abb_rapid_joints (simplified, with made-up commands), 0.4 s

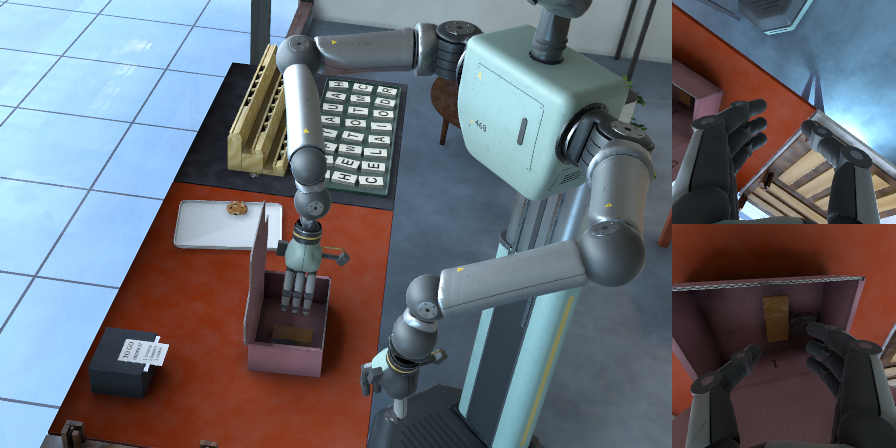R joints 87 31 -111 101 -56 -15 101, 537 -101 114, 19 14 -97, 54 81 23, 52, tips 0 -36 145, 23 35 147, 0 34 146, -23 34 146. L joints 100 44 -122 89 -56 20 36, 560 256 164, -4 -25 -97, 18 95 -26, 39, tips 0 29 145, 23 -28 146, 0 -28 146, -23 -28 147. Torso joints 898. Base. Camera 1260 1029 1344, -46 -65 -60, -84 53 8
T_ROB_R: MoveAbsJ [87.1,31.0,-111.3,101.4,-56.1,-14.5,101.4], v10, fine, tool0;
T_ROB_R: g_MoveTo 52.5;
T_ROB_R: Set_thumb [0.0,-36.3,145.0];
T_ROB_R: Set_index [23.0,34.6,146.8];
T_ROB_R: Set_middle [0.0,33.9,146.4];
T_ROB_R: Set_ring [-23.0,33.5,146.3];
T_ROB_L: MoveAbsJ [100.0,44.3,-122.5,88.9,-55.6,19.5,35.6], v10, fine, tool0;
T_ROB_L: g_MoveTo 39.4;
T_ROB_L: Set_thumb [0.0,29.5,144.5];
T_ROB_L: Set_index [23.0,-28.3,146.5];
T_ROB_L: Set_middle [0.0,-27.7,146.4];
T_ROB_L: Set_ring [-23.0,-27.6,146.7];
Set_torso [897.9];
Set_base [0.0,0.0,0.0];

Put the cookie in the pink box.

T_ROB_R: MoveAbsJ [89.9,29.8,-109.9,101.8,-61.9,-11.5,104.2], v80, fine, tool0;
T_ROB_R: g_MoveTo 53.0;
T_ROB_R: Set_thumb [0.0,-36.6,145.1];
T_ROB_R: Set_index [23.0,34.4,146.8];
T_ROB_R: Set_middle [0.0,34.2,146.4];
T_ROB_R: Set_ring [-23.0,33.8,146.3];
T_ROB_L: g_MoveTo 39.7;
T_ROB_L: Set_thumb [0.0,30.0,144.6];
T_ROB_L: Set_index [23.0,-29.0,146.2];
T_ROB_L: Set_middle [0.0,-27.8,146.4];
T_ROB_L: Set_ring [-23.0,-27.5,146.9];
Set_base [0.1,0.1,0.0];
